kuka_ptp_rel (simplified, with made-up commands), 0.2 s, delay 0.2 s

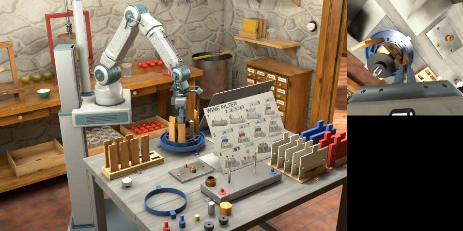R joints 41 30 -3 110 2 40 -35, 408 -327 165, 0 0 -100, -16 -99 0, 7. Torso joints 601. Base. Camera 200 -2069 882, 9 93 -37, 99 -11 -2

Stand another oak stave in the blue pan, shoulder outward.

PTP_REL {A1 0.03, A2 0.05, A3 0.01, A4 -0.03, A5 0.02, A6 -0.05, A7 -0.03}
GRIP(0.1)
